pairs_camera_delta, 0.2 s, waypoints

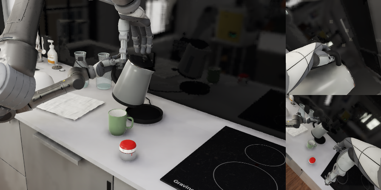R -34 -120 874, -5 92 38, 42 -33 85, 104, tips 9 -10 133, 25 112 135, 7 113 135, -11 113 131. L -84 -149 1406, 93 2 -37, -33 49 -81, 0, tips 24 -78 123, 24 -85 108, 5 -56 84, -13 -59 81. Camera 661, 5 -92 -39

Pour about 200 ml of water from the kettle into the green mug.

R: position x=-1 y=+0 z=-1 rotation rx=+0.0 ry=+0.1 rz=-0.1 | L: position x=-38 y=-12 z=-12 rotation rx=+3.8 ry=+3.2 rz=+3.3 thumb thumb_x=+4 thumb_y=-17 thumb_z=-13 index index_x=+0 index_y=+4 index_z=-1 middle middle_x=+0 middle_y=+1 middle_z=-2 ring ring_x=+0 ring_y=+1 ring_z=-2
